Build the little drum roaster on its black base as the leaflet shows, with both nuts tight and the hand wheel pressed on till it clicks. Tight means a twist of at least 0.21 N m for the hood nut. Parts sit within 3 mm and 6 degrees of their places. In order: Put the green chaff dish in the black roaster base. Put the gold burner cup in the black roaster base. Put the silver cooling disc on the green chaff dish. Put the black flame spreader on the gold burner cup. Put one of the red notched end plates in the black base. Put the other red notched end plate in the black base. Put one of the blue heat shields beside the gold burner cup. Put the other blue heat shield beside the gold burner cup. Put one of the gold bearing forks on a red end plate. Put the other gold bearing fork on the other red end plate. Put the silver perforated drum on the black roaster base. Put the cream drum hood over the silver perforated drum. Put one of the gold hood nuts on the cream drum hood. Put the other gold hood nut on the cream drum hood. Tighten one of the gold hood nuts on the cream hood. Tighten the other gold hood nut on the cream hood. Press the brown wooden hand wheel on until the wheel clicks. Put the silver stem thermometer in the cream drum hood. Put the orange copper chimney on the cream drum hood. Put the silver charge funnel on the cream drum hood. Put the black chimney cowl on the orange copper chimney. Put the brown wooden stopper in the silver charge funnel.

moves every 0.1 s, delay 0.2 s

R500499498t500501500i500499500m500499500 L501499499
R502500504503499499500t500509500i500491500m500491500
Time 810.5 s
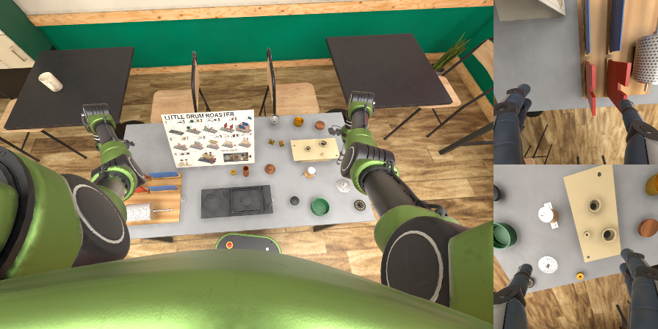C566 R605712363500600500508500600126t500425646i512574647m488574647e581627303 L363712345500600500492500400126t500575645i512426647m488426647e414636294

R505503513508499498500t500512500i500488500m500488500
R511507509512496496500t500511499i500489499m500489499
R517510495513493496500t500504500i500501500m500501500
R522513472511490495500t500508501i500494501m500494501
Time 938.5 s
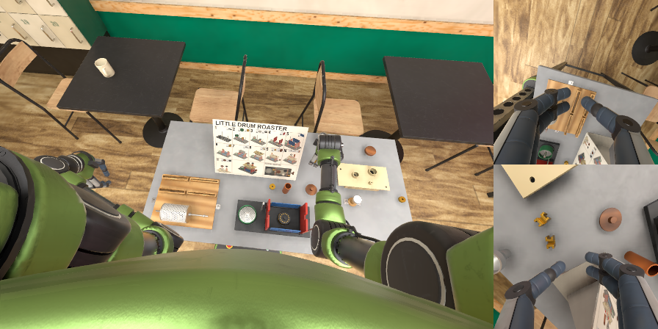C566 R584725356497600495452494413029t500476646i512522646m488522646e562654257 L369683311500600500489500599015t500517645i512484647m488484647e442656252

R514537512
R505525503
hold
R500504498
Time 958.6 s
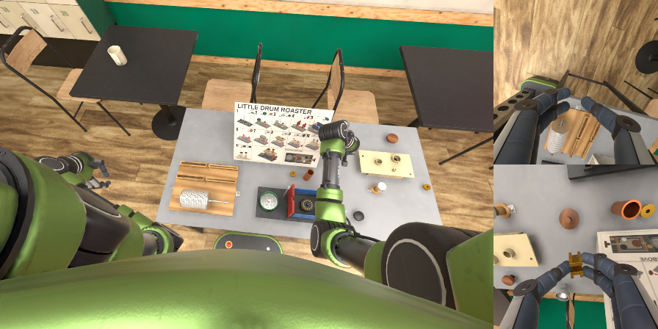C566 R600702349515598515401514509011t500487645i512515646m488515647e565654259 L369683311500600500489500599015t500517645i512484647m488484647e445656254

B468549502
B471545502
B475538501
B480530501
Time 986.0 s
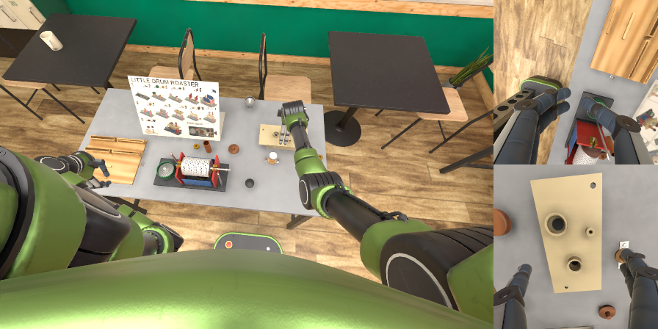C566 R546718391500600499491499400126t500425645i512573646m488574647e553642289 L370683311500600500489500599015t500517645i512484647m488484647e442656252

hold
hold
hold
hold
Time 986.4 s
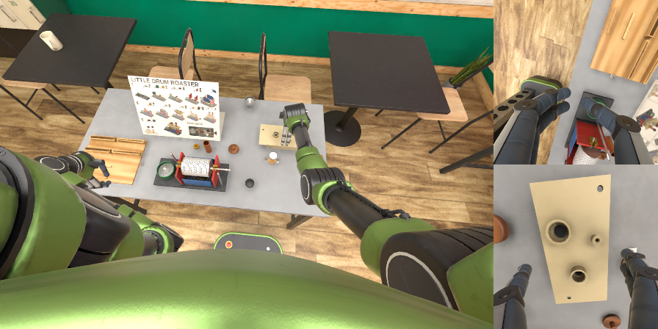C566 R549722392500600500491500400126t500425645i512573646m488574647e554640292 L370683311500600500489500599015t500517645i512484647m488484647e442656252

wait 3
R500505499
R500512499
R500521500
R500526500
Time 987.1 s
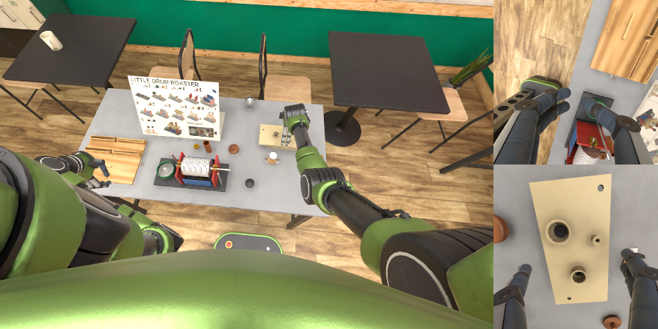C566 R548723392500600500491500400126t500425645i512573646m488574647e554640292 L370683311500600500489500599015t500517645i512484647m488484647e442656252

R500526500
R500524499500501500500
R500518499
R500512498500500500500
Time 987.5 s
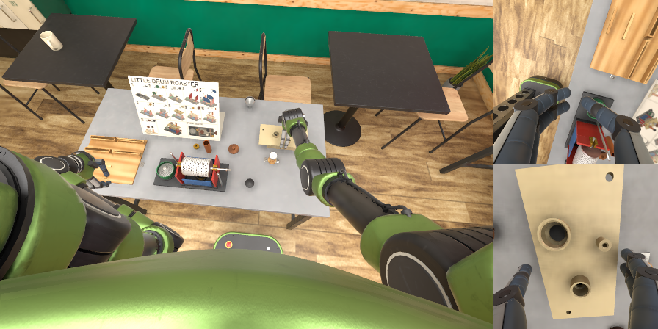C566 R548731392500600500491500400126t500425645i512573646m488574647e554636297 L370683311500600500489500599015t500517645i512484647m488484647e442656252

hold
hold
hold
hold
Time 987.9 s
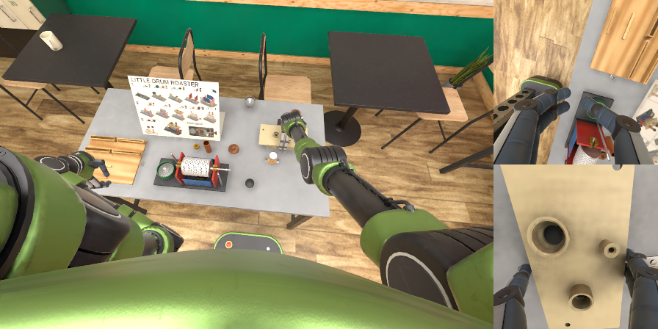C566 R548735392500600500491500400126t500425645i512574646m488575646e553630304 L370683311500600500489500599015t500517645i512484647m488484647e442656252

Ri500499501m500499501
hold
Rt500506501
Rt500506500
Rt500505500i500499500
R501499499t500504499
Rt500505500
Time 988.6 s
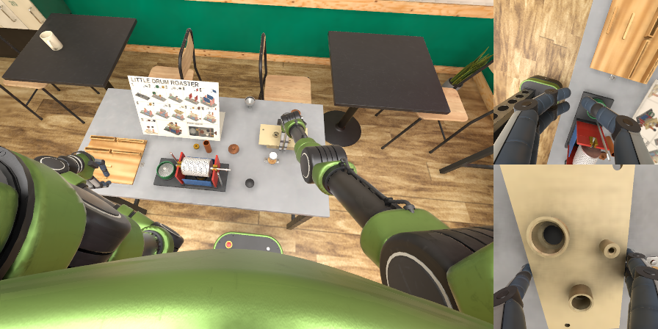C566 R548735392500600499491499400126t500430646i512575646m488575647e553630304 L370683311500600500489500599015t500517645i512484647m488484647e442656252

Rt500505502i500495502m500494502
Rt500514504i500486505m500485505
Rt500525504i500477506m500477506
R501493498t500527503i500476506m500476506
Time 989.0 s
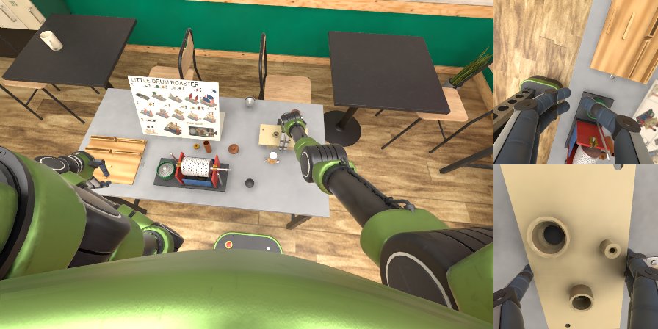C566 R548736392500600499491499400124t500433646i512574646m488575647e553630304 L370683311500600500489500599015t500517645i512484647m488484647e442656252

R500483498t500527502m500476505
R497471497
R486457493t500527503
R475448485500500500500m500478505
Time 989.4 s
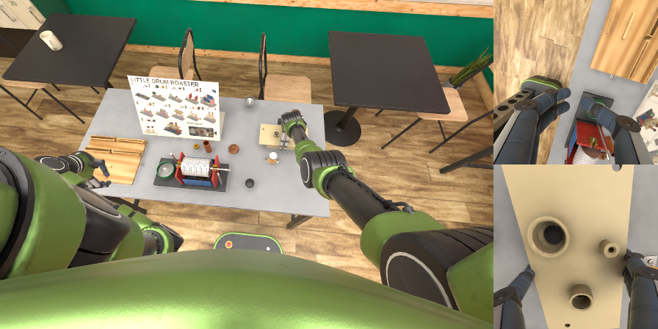C566 R548733392500600499491499400120t500435646i512572647m488572647e553632301 L370683311500600500489500599015t500517645i512484647m488484647e442656251

R461449478
R452456474
R445465472
R442470471
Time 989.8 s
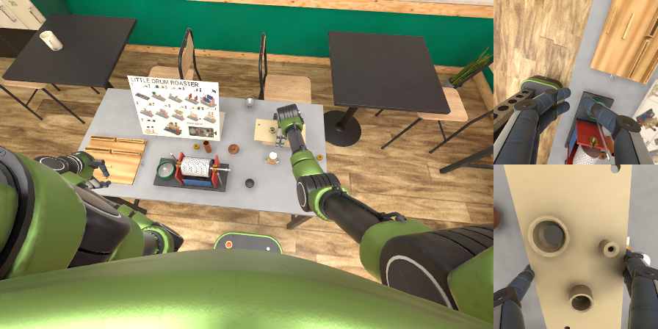C566 R539718387500600500491500400119t500435646i512572647m488571647e552642288 L369683311500600500489500599015t500517645i512484647m488484647e442656252

R441473470
R441475469
R441475469
R441475468
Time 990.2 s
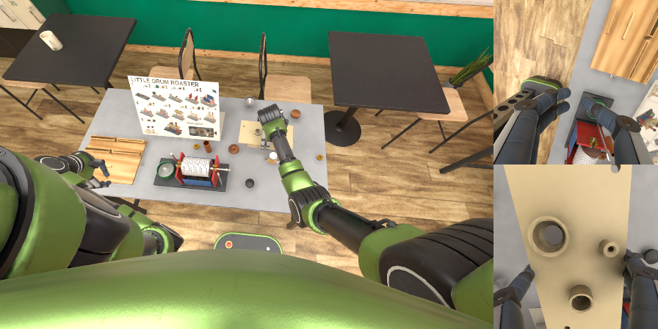C566 R521709377500600500491500400119t500435646i512572647m488571647e547646279 L370683311500600500489500599015t500517645i512484647m488484647e442656252

R441475468
R441475469
R441475469
R441474469
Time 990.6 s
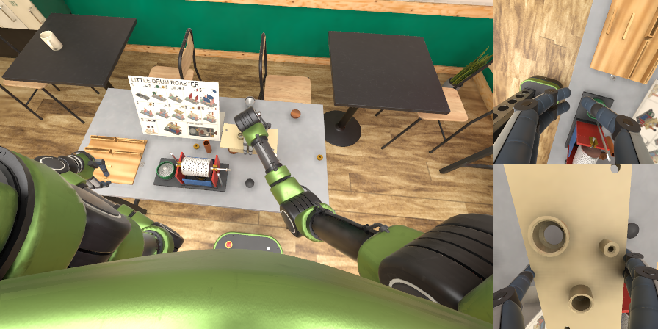C566 R501702367500600500491500400119t500435646i512572647m488571647e541648274 L370683311500600500489500599015t500517645i512484647m488484647e442656252

R441474469
R441475469
R441475468
R441475468
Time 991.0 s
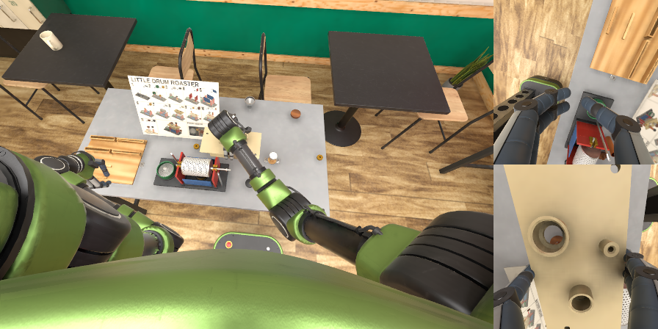C566 R482694357500600500491500400119t500435646i512572647m488571647e534647272 L370683311500600500489500599015t500517645i512484647m488484647e442656252

R441477468
R441480468
R445495470
R451511473
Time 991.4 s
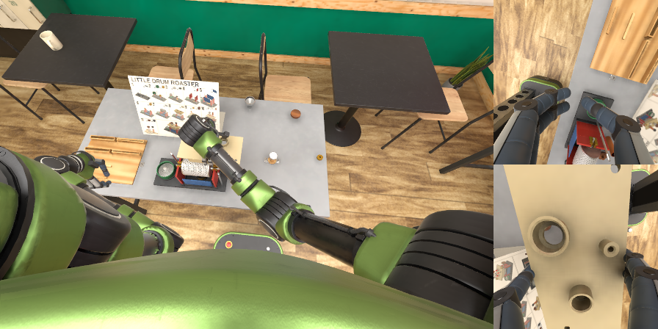C566 R462687347500600500491500400119t500435646i512572647m488571647e525644271 L370683311500600500489500599015t500517645i512484647m488484647e442656252

R466524480
R481527488
R493520495
hold
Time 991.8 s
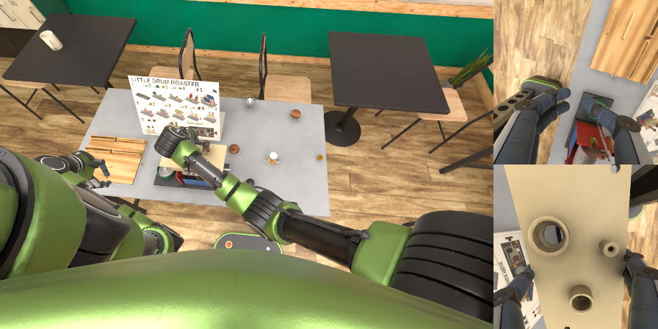C566 R447691339501600499491499400119t500435646i512572647m488571647e516639271 L370683311500600500489500599015t500517645i512484647m488484647e443656252

hold
hold
R501498498
hold
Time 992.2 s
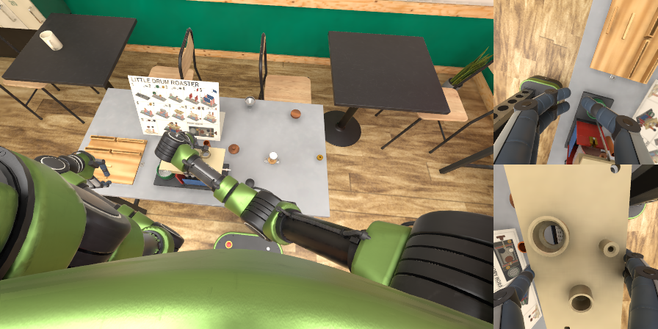C566 R446695338500600499491499400119t500435646i512572647m488571647e515639271 L370683311500600500489500599015t500517645i512484647m488484647e442656252

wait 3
R501498499
R501500499500500498500
R501501499499500496500
R501502498
R501502498
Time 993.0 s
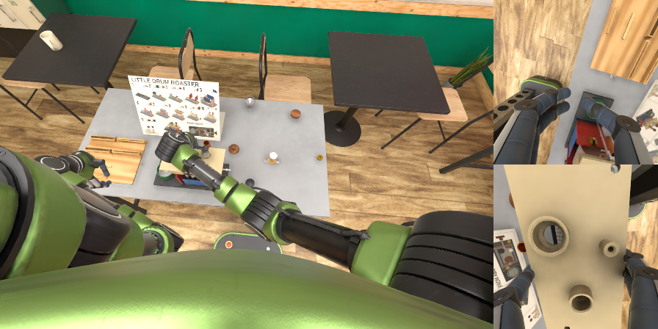C566 R446696338501600499491499400119t500435646i512572647m488571647e515639271 L370683311500600500489500599015t500517645i512484647m488484647e442656252

R501501498500500499500
R501500499
R501501499
R501503499
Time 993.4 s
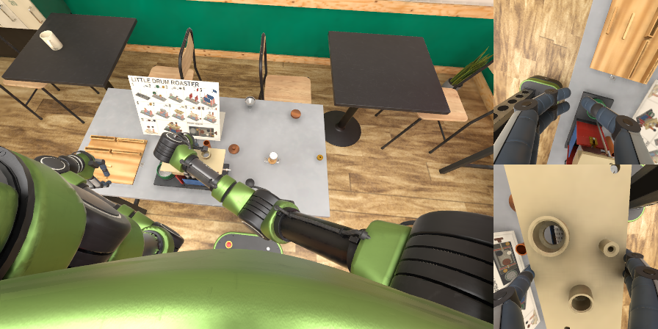C566 R446697338504600498491499400119t500435646i512572647m488571647e513638271 L370683311500600500489500599015t500517645i512484647m488484647e443656252

R501504499t500528503i500479505
R501505499
R501504499
R501503499
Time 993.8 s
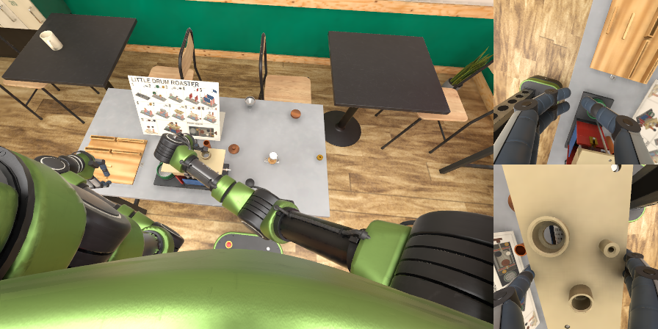C566 R446699338504600499491499400119t500435646i512572647m488571647e513637272 L370683311500600500489500599015t500517645i512484647m488484647e443656252

hold
hold
R501498499
hold
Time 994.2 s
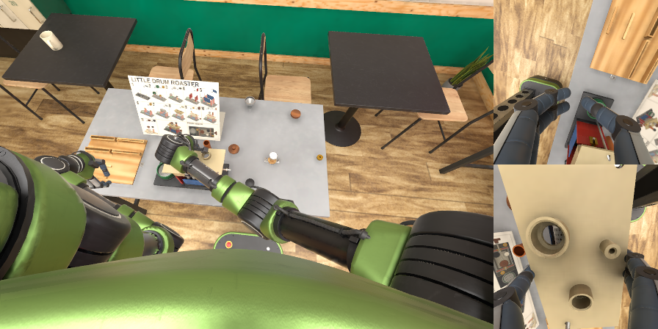C566 R446700338504600499491499400119t500435646i512572647m488571647e513637272 L370683311500600500489500599015t500517645i512484647m488484647e442656252

hold
hold
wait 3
R501499499501500503500
R501499498501500505500
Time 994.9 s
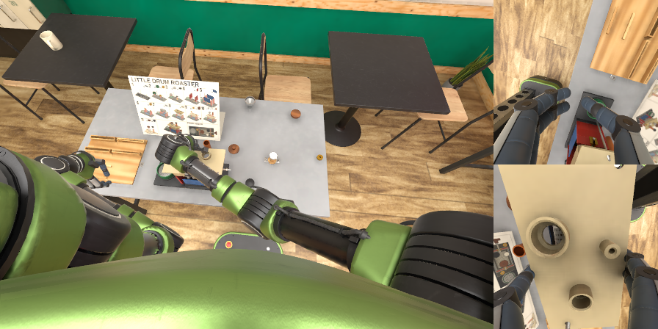C566 R446700338504600498491499400119t500435646i512572647m488571647e513637272 L370683311500600500489500599015t500517645i512484647m488484647e442656252

R502499498501500506500
hold
R501498499501500503500
hold
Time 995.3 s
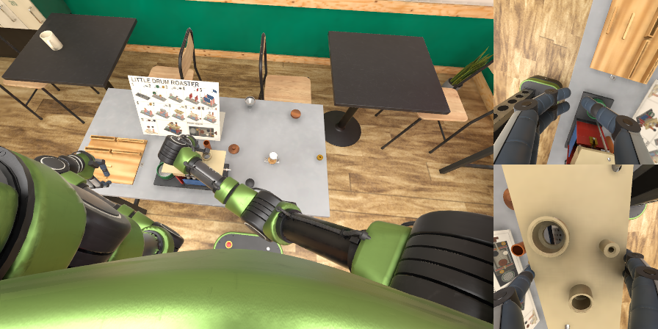C566 R446700338500600499491499400119t500435646i512571647m488571647e515639271 L370683311500600500489500599015t500517645i512484647m488484647e442656252

R501501499
R501502499
R501503499
R501503499
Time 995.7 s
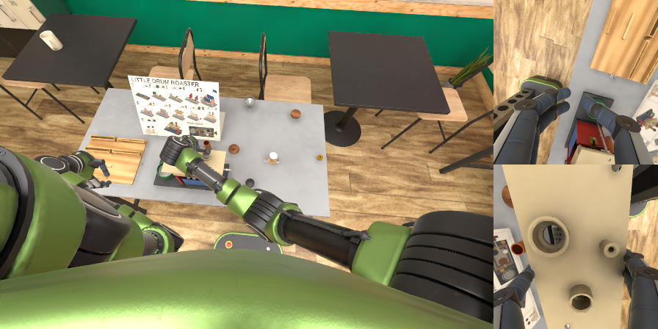C566 R446701338498600499491499400119t500435646i512571647m488571647e516640270 L370683311500600500489500599015t500517645i512484647m488484647e443656252

R501502499
R501501498
hold
R501499498
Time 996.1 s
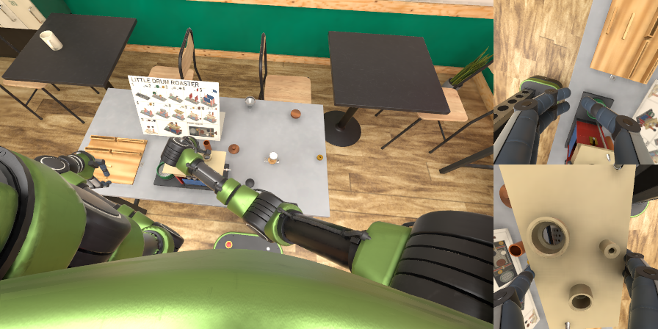C566 R446703338498600499491499400119t500435646i512572647m488571647e516640270 L370683311500600500489500599015t500517645i512484647m488484647e443656252

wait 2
R501500499t500520503i500486504m500485504 Lt500505501i500495500m500495500
Rt500506501i500496501m500496501 Lt500514501i500487500m500486500
Rt500499500i500501500m500501500 Lt500513500i500487500
Rt500498500
Rt500497501
